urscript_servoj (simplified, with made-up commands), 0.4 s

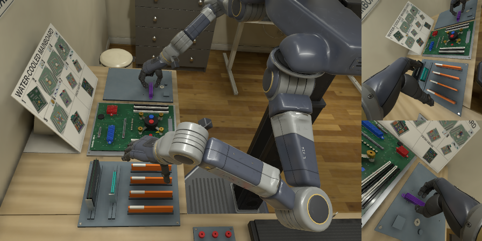R joints 75 64 -121 116 18 -58 66, 415 -222 38, 0 0 -100, 100 0 0, 27, tips 15 26 125, 23 68 125, 6 68 126, -10 40 66, -21 39 60. L joints 86 62 -73 107 86 -81 -30, 413 309 192, 0 0 -100, -71 70 0, 96, tips 15 12 123, 21 -106 124, 4 -106 125, -13 -107 122, -28 -104 102. Torso joints 608. Base. Camera 424 746 825, -12 -69 -72, -99 6 10
right: servoj([1.3175, 1.1255, -2.1098, 2.0325, 0.3145, -1.0049, 1.1543])
right: rq_move(182)
right: set_thumb([0.015, 0.026, 0.125])
right: set_index([0.023, 0.068, 0.125])
right: set_middle([0.006, 0.068, 0.126])
right: set_ring([-0.010, 0.040, 0.066])
right: set_little([-0.021, 0.039, 0.060])
left: servoj([1.5067, 1.0840, -1.2655, 1.8756, 1.4965, -1.4201, -0.5294])
left: rq_move(0)
left: set_thumb([0.015, 0.012, 0.123])
left: set_index([0.021, -0.106, 0.124])
left: set_middle([0.004, -0.106, 0.125])
left: set_ring([-0.013, -0.107, 0.122])
left: set_little([-0.028, -0.104, 0.102])
set_torso([0.608])
set_base([0.000, 0.000, 0.0000])

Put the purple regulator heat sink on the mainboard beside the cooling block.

right: servoj([1.3234, 1.0976, -2.1514, 1.9884, 0.2684, -0.9596, 1.1737])
right: set_index([0.023, 0.068, 0.126])
left: servoj([1.5071, 1.0831, -1.2665, 1.8753, 1.4957, -1.4195, -0.5303])
set_base([0.000, 0.000, 0.0003])
